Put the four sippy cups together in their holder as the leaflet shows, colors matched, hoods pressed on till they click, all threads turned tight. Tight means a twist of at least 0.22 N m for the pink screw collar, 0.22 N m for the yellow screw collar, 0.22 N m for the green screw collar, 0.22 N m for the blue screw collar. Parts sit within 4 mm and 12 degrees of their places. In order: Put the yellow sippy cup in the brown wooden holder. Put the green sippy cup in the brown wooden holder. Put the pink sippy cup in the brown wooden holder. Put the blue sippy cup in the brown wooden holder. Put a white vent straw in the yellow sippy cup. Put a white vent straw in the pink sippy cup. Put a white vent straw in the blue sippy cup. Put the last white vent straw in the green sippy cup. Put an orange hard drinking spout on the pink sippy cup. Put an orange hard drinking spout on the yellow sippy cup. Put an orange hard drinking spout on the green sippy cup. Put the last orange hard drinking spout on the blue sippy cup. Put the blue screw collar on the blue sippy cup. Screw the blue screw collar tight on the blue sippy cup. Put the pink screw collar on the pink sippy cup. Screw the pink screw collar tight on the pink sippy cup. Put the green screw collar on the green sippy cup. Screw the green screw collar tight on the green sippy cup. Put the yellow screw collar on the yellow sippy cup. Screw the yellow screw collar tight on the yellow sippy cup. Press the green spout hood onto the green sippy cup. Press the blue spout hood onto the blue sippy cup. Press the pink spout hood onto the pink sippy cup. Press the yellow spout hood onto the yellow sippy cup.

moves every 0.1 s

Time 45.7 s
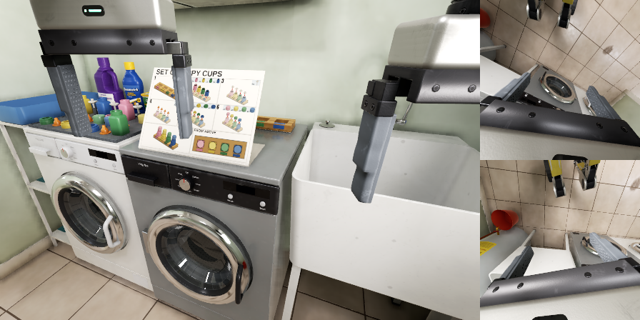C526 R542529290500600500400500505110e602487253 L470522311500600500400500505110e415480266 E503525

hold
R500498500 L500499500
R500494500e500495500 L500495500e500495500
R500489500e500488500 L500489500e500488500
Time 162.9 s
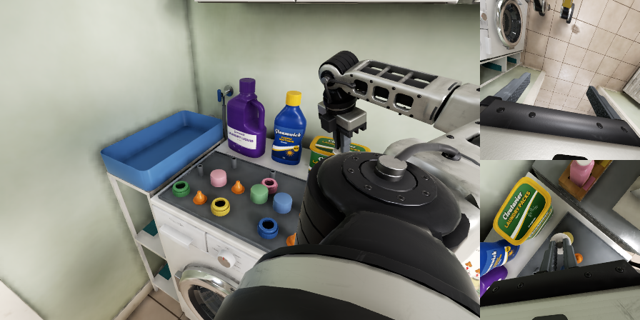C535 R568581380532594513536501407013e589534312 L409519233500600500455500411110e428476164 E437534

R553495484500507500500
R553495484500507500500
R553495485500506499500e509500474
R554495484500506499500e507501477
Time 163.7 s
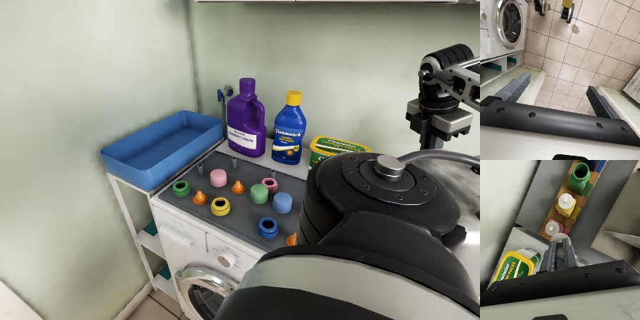C535 R617576365534594506516500401013e597533291 L409519233500600500455500411110e428476165 E437534

R553495484500506499500e500527498
R553497483500507500500e499515498
R553498483500507499500e499505502
R553501484500506499500e499499506
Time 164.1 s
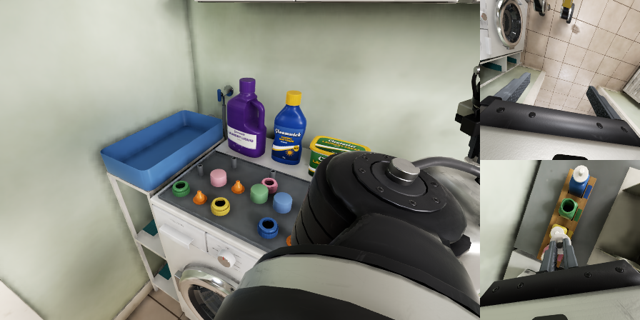C535 R640575358534594503506501400013e596540291 L409519233500600500455500411110e428477165 E437534

R549504486500506499500e499494510
R537506490500504499500e498497509
R523505494500503499500
R512504498
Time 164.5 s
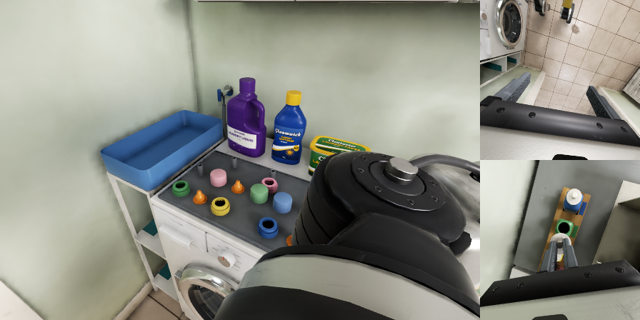C535 R653577354534594501501500400013e596539294 L409519233500600500455500411110e428476164 E437534

R506501500
R502500500
hold
hold
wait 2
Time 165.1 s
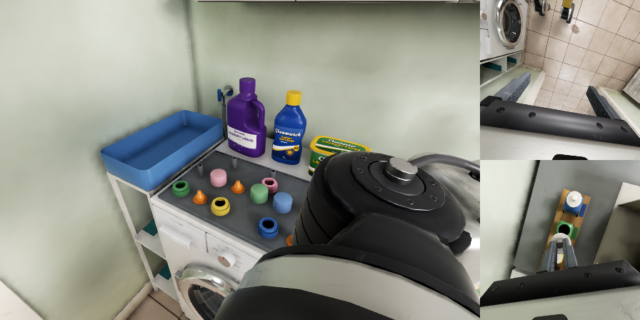C535 R655578354534594500500500400013e595538295 L409518233500600500455500411110e428476164 E437534

R508501497
R516504494
R516511494
R511518496
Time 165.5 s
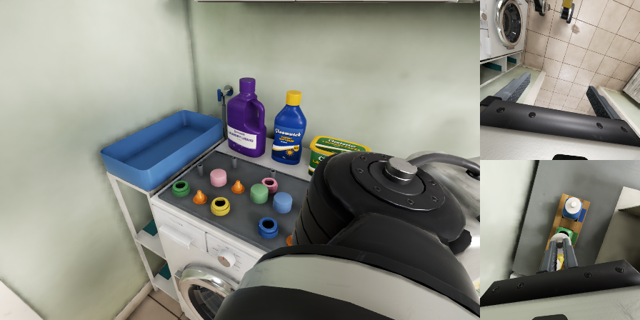C535 R660581352534594500500500400013e595538297 L409518233500600500455500411110e428476165 E437534

R506523498
R502526499
R500527500
R500526500
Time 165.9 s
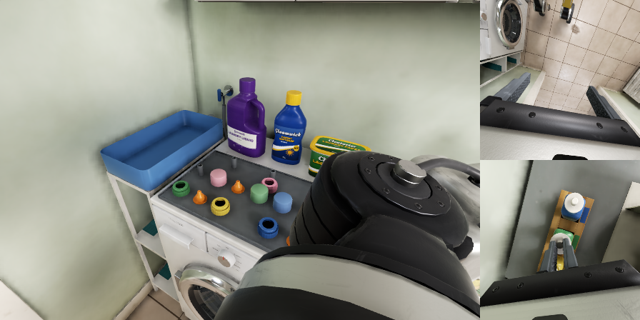C535 R661591351534594500500500400013e594543297 L409518233500600500455500411110e428476164 E437534

R500520500
R500514500
R500510500
R500508500
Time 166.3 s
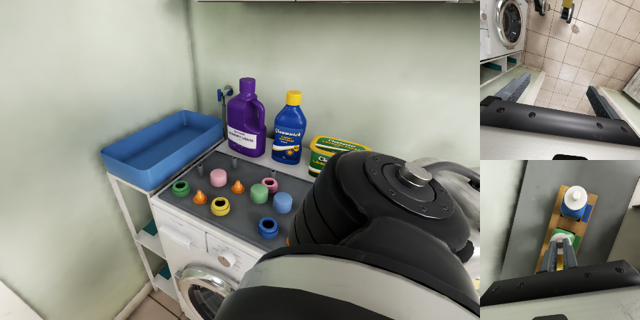C535 R661598351534594500500500400013e594547298 L409519233500600500455500411110e428476164 E437534

hold
R499501500
hold
hold
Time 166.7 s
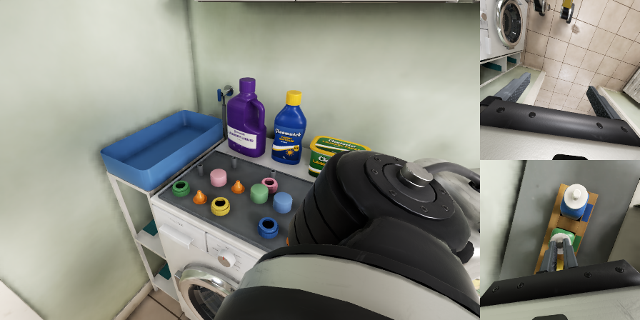C535 R661599351534594500500500400013e594547298 L409519233500600500455500411110e428476165 E437534

R500500500500500500517
hold
hold
hold
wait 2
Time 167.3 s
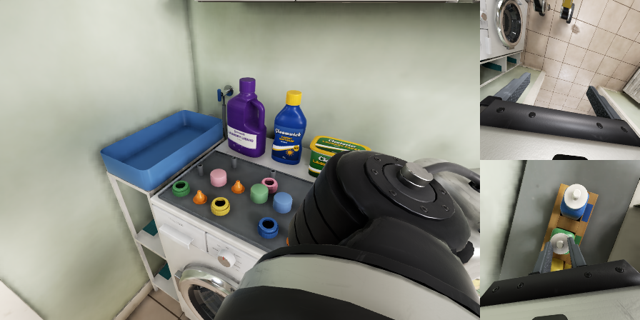C535 R661599351534594500500500400030e594547298 L409519233500600500455500411110e428476165 E437534

R498489501
R492479502
R477480507500499502500
R461489511500498503500e503505487
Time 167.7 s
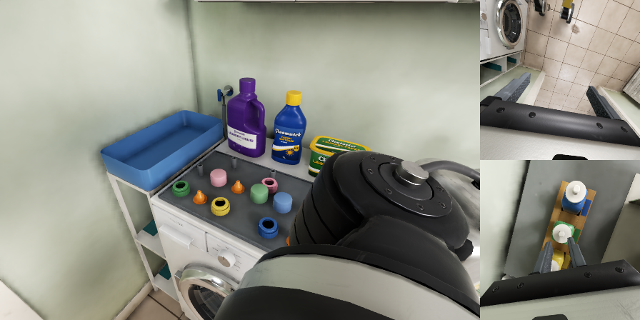C535 R654592354533594501501500400030e595545295 L409519233500600500455500411110e428476165 E437534

R452497514500498503500e501512488
R449502515499498503500e499513493
R447504516499497504500e497515499
R447504516500497504503e496515502
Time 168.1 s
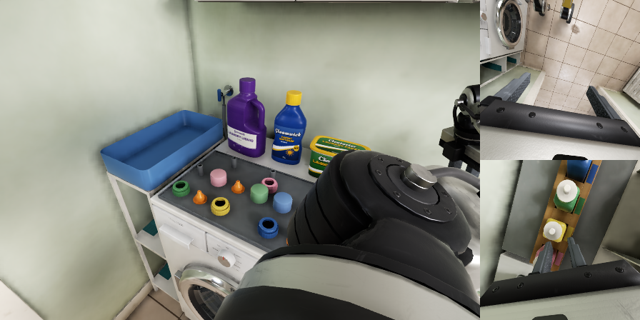C535 R632592360529596502505500400030e595551291 L409519233500600500455500411110e428476165 E437534

R447505515500498504500e496513504
R447507515500498504500e496510508
R447508516499498504500e495509511
R447507516499497504503e498498510
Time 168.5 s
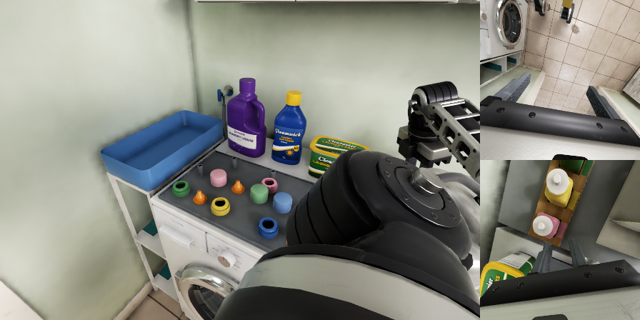C535 R613595365525597502508500400033e593555294 L409519233500600500455500411110e428476165 E437534

R447507516500497504500e501486511
R448508514500498504500e501481513
R448509513499498504500e497490518
R448508513499498504503e495494519
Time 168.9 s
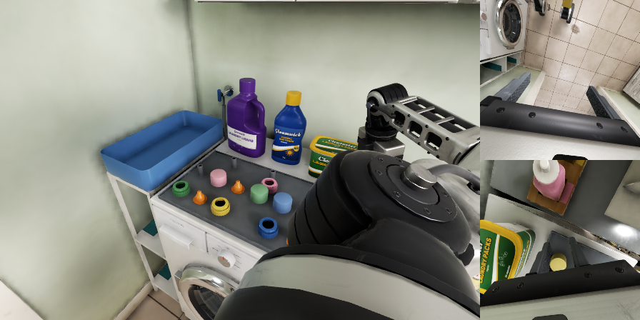C535 R588599372519598502512500401039e593550300 L409519233500600500455500411110e428476165 E437534

R447508513500497504500e493497521
R447508512500497504500e490502523
R447508512499498504500e488505524
R448507512499498504503e486504526
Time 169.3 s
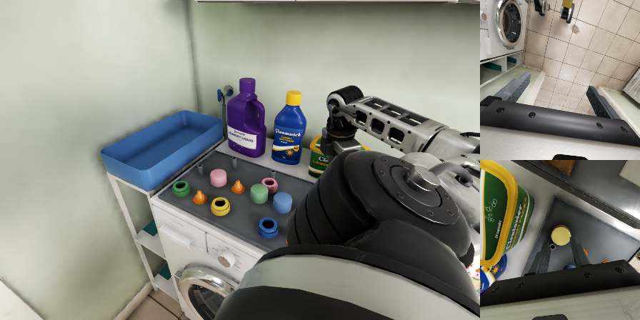C535 R565602377514599502515500401042e588550310 L409519233500600500455500411110e428476164 E437534

R448507511500497504500e485502526
R447507511500497504500e483502526
R447508511499498503500
R448508511499498503500
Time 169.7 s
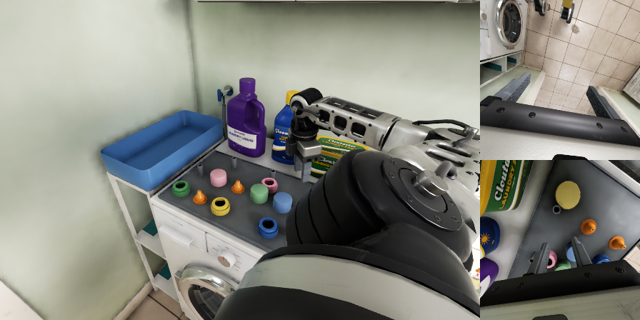C535 R542605382510600501519499402042e581550322 L409518233500600500455500411110e428476165 E437534

R448508511500498504500
R448507511500497504500e474493528
R447507511499497504500e471491528
R447507512499498504500e468480529
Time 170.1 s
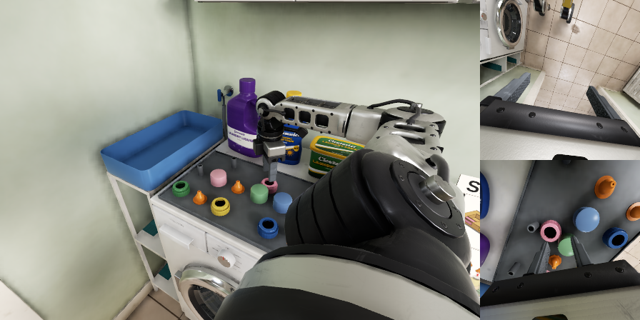C535 R519609387504600500523499403042e569546334 L409519233500600500455500411110e428476164 E437534

R449507511500498503500e465473528
R452507509500498503500e463477524
R463505507500498503500
R477503505
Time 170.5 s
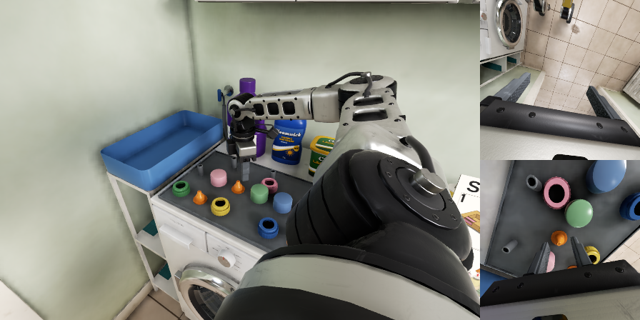C535 R502611390501600500525500403042e555537344 L409519233500600500455500411110e429476164 E437534

R488502503500499501500
R495501501
R498500500500500501500
R500500500
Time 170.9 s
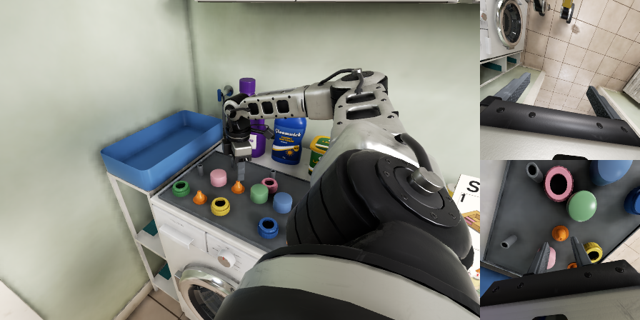C535 R499612391500600500526500403042e551535346 L409519233500600500455500411110e428476164 E437534

hold
hold
hold
R500508500
R499517499
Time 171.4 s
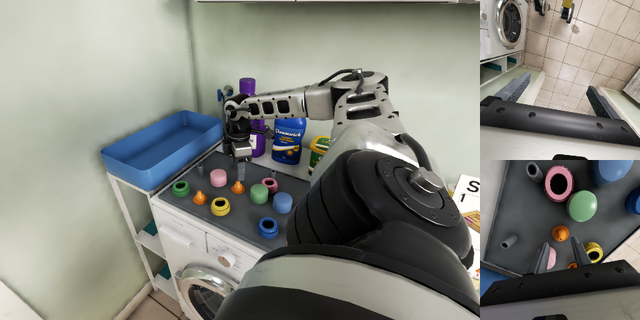C535 R499613391500600500525500403042e551536346 L409519233500600500455500411110e428476165 E437534

R500524499
R499525500
R500522500e490503503
R499516499e492503502
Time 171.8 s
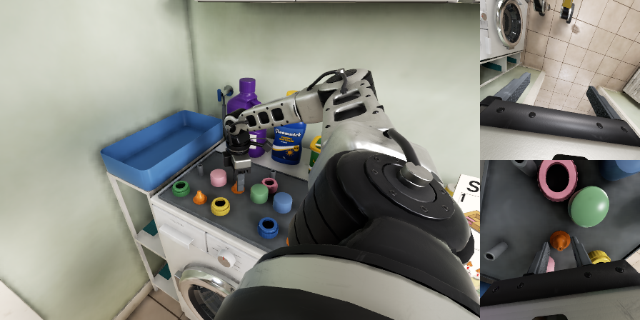C535 R499623391500600500526500403042e547535348 L409518233500600500455500411110e428476164 E437534

R500509499e496502501
Re498501500
R500500500
hold
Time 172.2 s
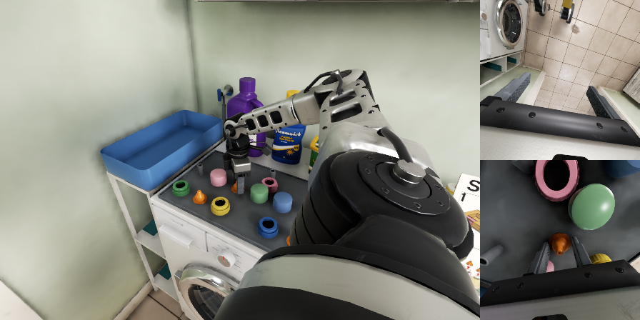C535 R499625391500600500526500403042e546536348 L409518233500600500455500411110e428476165 E437534

R500500500500500500480
hold
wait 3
R500500500500500500495
hold
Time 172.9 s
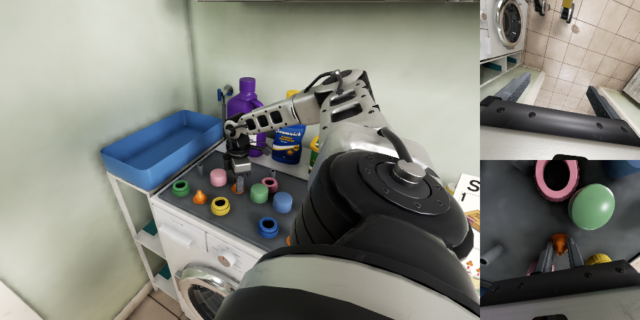C535 R499625391500600500526500403026e546536348 L409518233500600500455500411110e428476165 E437534

hold
R502487500
R507474499
R521469497
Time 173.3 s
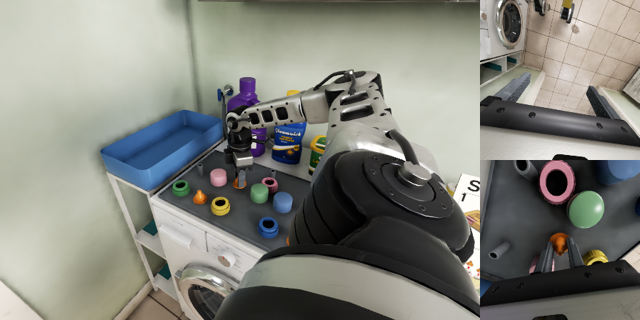C535 R501618390500600500526500403026e550536346 L409518233500600500455500411110e429476165 E437534

R537472495499500499500e539506482
R548477493e542505477
R552482492e540506474
R554485492e538508471
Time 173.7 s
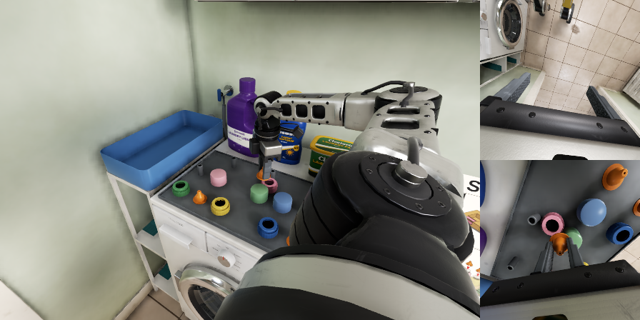C535 R521608387500600500526500403026e567539337 L409518233500600500455500411110e428476165 E437534

R554486492500499500500e534509470
R554486492e530506470
R553486492e526503471
R553487492e523502471
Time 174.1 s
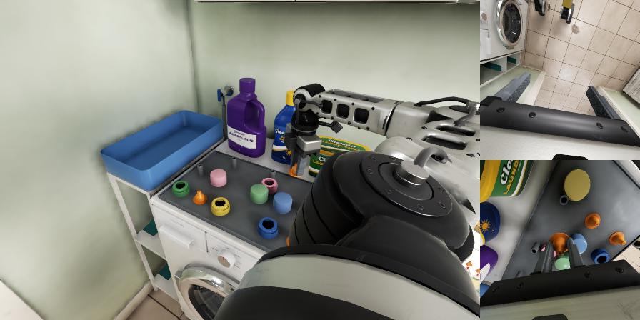C535 R541603384500600500526500404026e581542324 L409519233500600500455500411110e428476164 E437534

R554487493e519501474
R554486493e516500476
R554486492e514498477
R554486492e512497479
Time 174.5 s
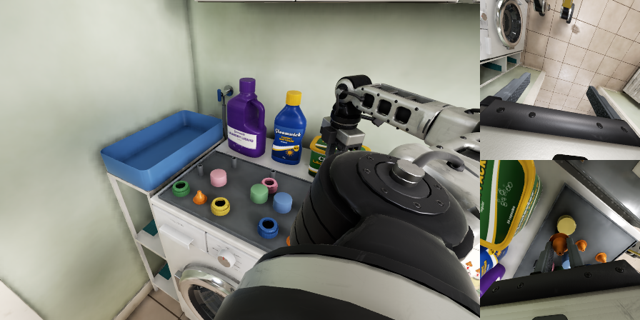C535 R565597381500600500526500404026e588542313 L409519233500600500455500411110e428476164 E437534

R554487492e510495481
R553487492e508495484
R554488492e506495488
R554493492e504496491
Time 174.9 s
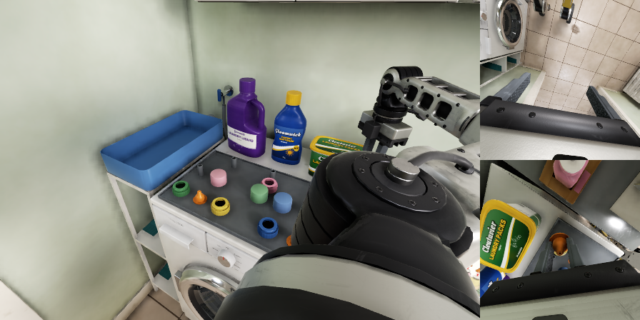C535 R591591377500600499526500404026e592540306 L409519233500600500455500411110e428477164 E437534

R555497492e503495494
R554502493e501496499
R551504493e499500502
R539504495
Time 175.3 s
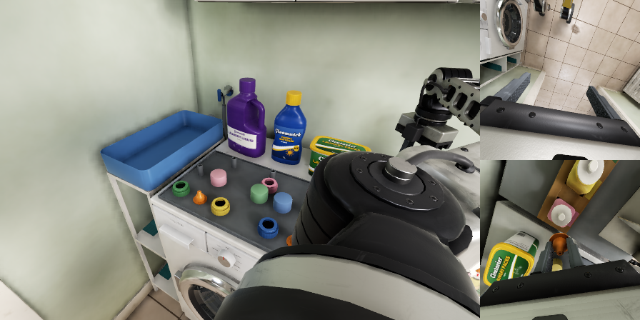C535 R613592374499600499526500403026e592539305 L409519233500600500455500411110e428476164 E437534

R525504497
R513502499
R506500499
R502500500
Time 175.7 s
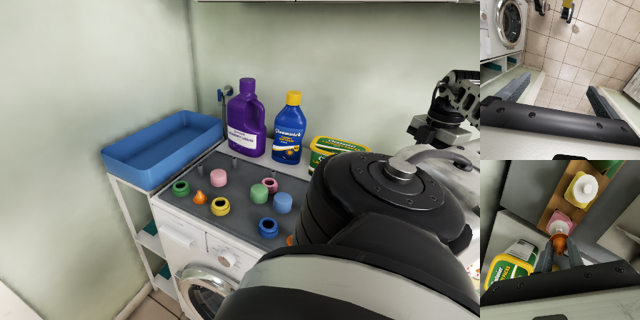C535 R618592373500600499526499404026e592538306 L409519233500600500455500411110e428476164 E437534

hold
hold
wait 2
R507504501
R513509502
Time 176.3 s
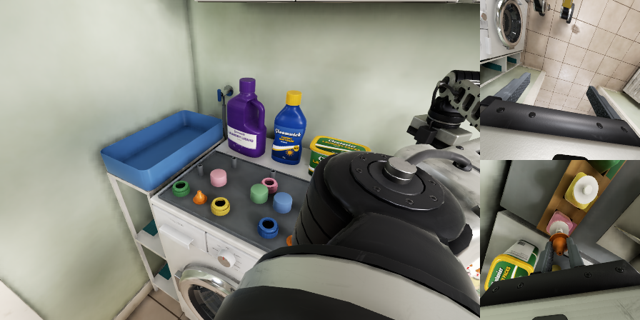C535 R620593373500600499526500404026e591539307 L409519233500600500455500411110e428476165 E437534

R511512502501500500500
R504512501
R500510500
R500508500
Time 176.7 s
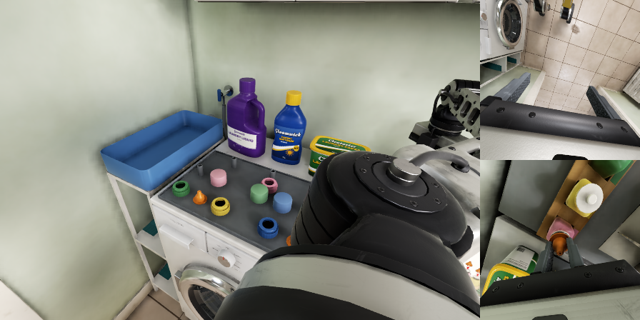C535 R622598374500600500526500404026e590541309 L409519233500600500455500411110e428476165 E437534

R500505500
hold
R500500500
hold
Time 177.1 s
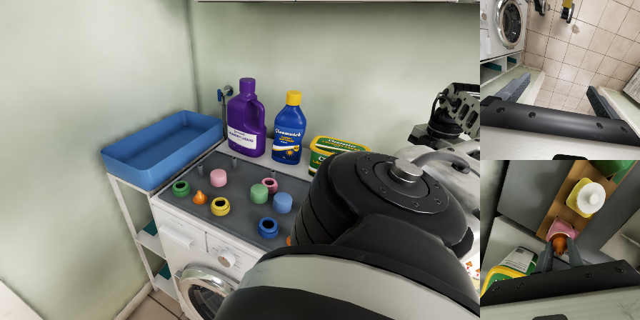C535 R622599374500600500526500404026e590541309 L409519233500600500455500411110e428476164 E437534

R500500500500500500518
hold
hold
hold
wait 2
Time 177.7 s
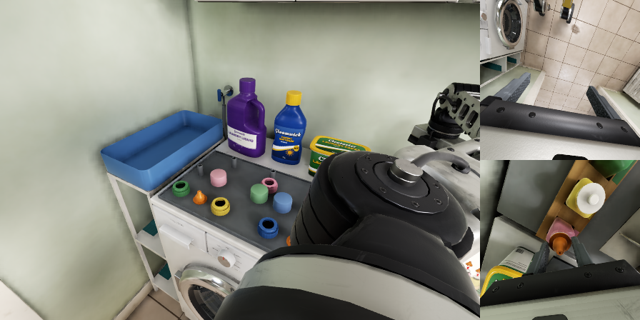C535 R622599374500600500526500404044e590541309 L409519233500600500455500411110e428476164 E437534

R500488500
R498476500
R489471500
R479474500
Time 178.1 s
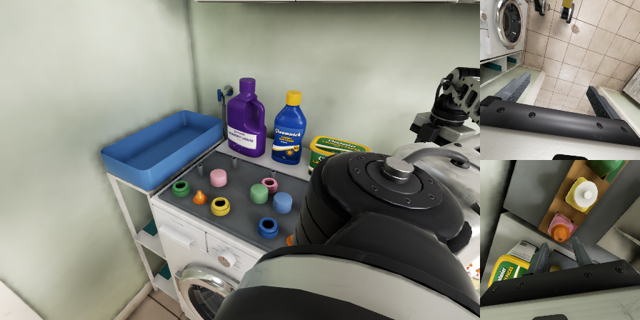C535 R620591374500600500526500404044e591537308 L409519233500600500455500411110e428476165 E437534

R464487501499500500500e505498489
R451501502e504507489
R445508503e503508490
R445510502e501508495
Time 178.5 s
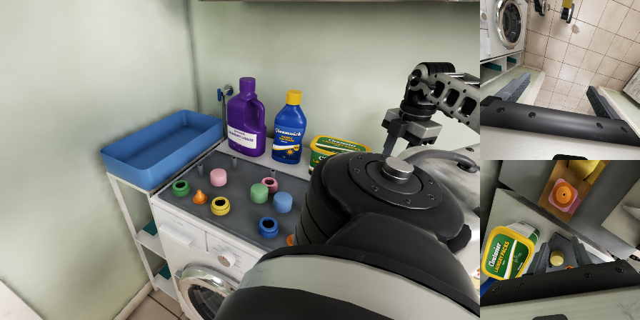C535 R599589375501600500526500404044e593537303 L409518233500600500455500411110e428476165 E437534

R445510501e499509501
R444510502
R444510502
R444509502
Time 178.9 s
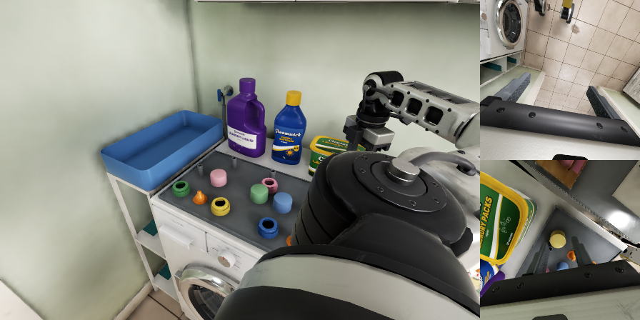C535 R575594375501600500526500404044e592540305 L409519233500600500455500411110e428476164 E437534

R445509502e493505515
R445509502e490506520
R445509502e488505522
R445509502e487501523
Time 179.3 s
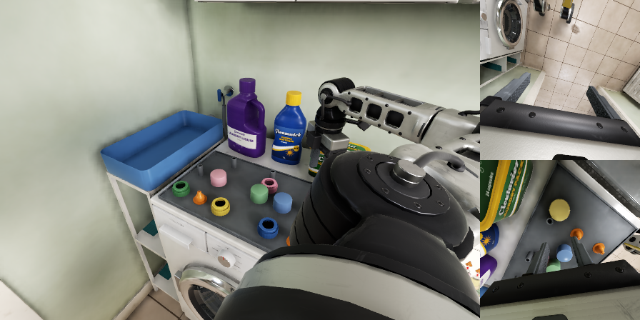C535 R551598376501600500526500404044e588542313 L409519233500600500455500411110e428477164 E437534

R445509502e484500526
R445510502e481499528
R445509502e477498530
R445509502e474495531
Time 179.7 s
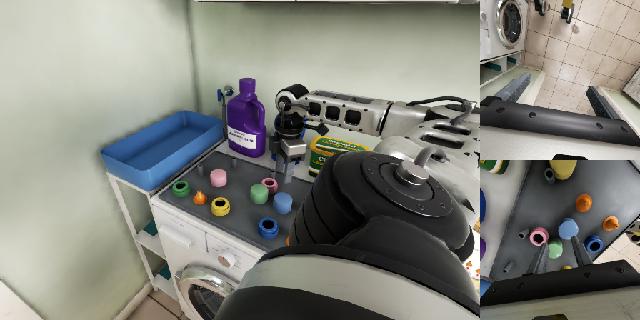C535 R527602377501600500526500404044e580542325 L409519233500600500455500411110e428476164 E437534

R445509502e470495531
R445509501
R445508502
R446510502
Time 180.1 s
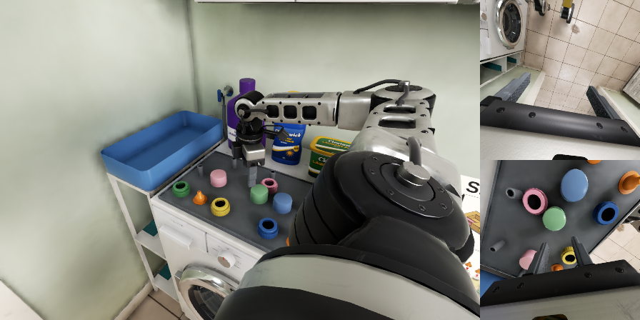C535 R504606378501600500526500404044e565539338 L409519233500600500455500411110e428476164 E437534

R446509502
R445509502
R446509501
R449508501
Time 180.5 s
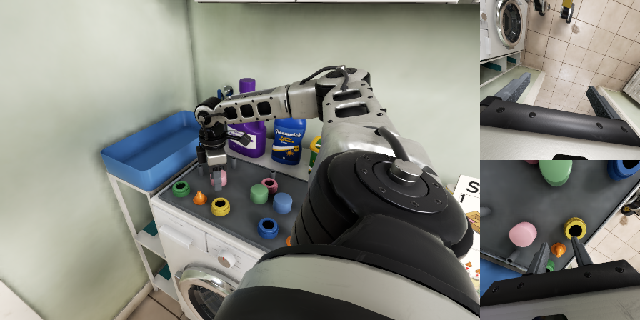C535 R483610378501600500526499404044e545535348 L409519233500600500455500411110e428476164 E437534

R461506502
R474504501
R487502501500501501500
R494500500
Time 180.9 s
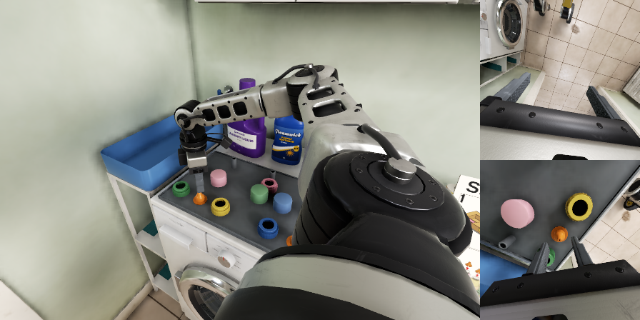C535 R471612379500600499525499403044e533534351 L409519233500600500455500411110e428476164 E437534

hold
R499500500
hold
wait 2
R500508500
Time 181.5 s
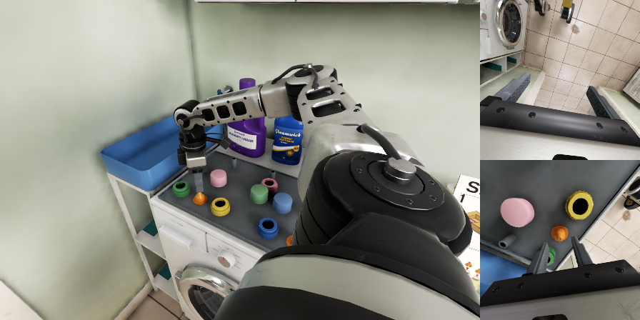C535 R470612379500600500525500403044e533534351 L409519233500600500455500411110e428476164 E437534

R500517500
R500524500
R499526500501499500500
R499523500
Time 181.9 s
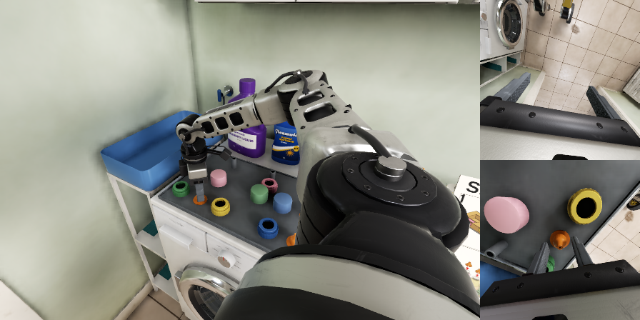C535 R470622379500600500526500404044e530537351 L409519233500600500455500411110e428476164 E437534

R499517500500500500500
R500508500
R500502500
hold
hold
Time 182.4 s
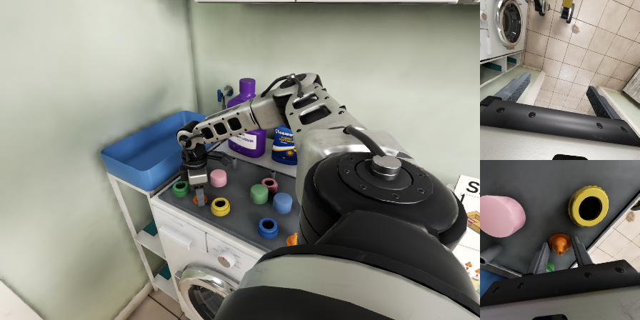C535 R470626379500600500526500403044e528538351 L409519233500600500455500411110e428476164 E437534

R500500500500500500478
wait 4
R500500500500500500495
hold
hold
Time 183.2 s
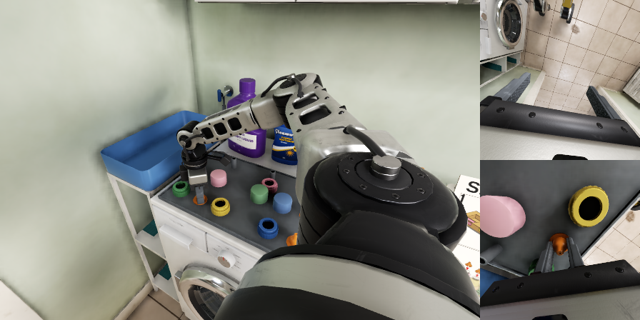C535 R470626379500600500526500403026e528538351 L409519233500600500455500411110e428476164 E437534

R502488500
R508476500
R523473502
R540478503
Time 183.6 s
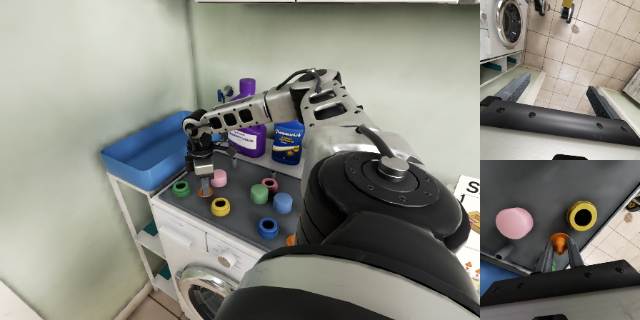C535 R474618379500600500526500403026e535536350 L409519233500600500455500411110e428476164 E437534

R550483503
R553486503
R553487504
R552486504e541508478
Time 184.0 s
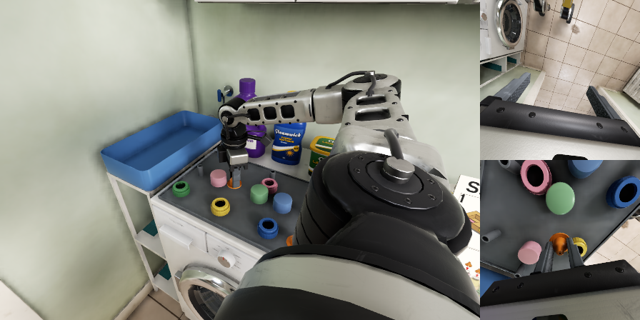C535 R499610381500600500526500403026e556536344 L409519233500600500455500411110e428476164 E437534

R553487503e540511476
R553487503e536510475
R553487504e532506475
R553487504e528506475
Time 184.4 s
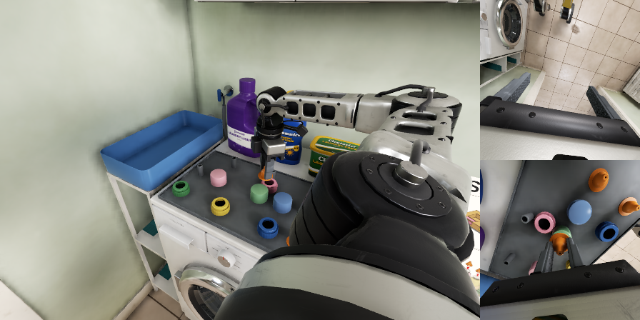C535 R522604382500600500526500403026e572539333 L409518233500600500455500411110e428476165 E437534

R553487503e525507475
R553486504
R553487504
R553486504
